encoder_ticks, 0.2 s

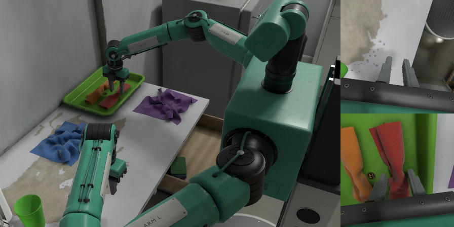R joints 95 30 -118 59 -74 68 -66, 764 -306 788, 4 0 -100, -100 -2 -4, 42. L joints 84 62 -83 129 88 -93 -24, 442 265 883, 0 0 -100, -100 0 0, 22. Torso joints 537. Base. Camera 14 796 1692, 31 -72 -62, -91 -40 1
3124,2391,707,2717,1211,2824,1295,42,2998,2759,1099,3518,3049,995,1779,22,537,0,0,2048

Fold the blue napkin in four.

3149,2399,713,2732,1213,2848,1299,42,2998,2759,1099,3518,3049,995,1779,22,537,0,0,2048
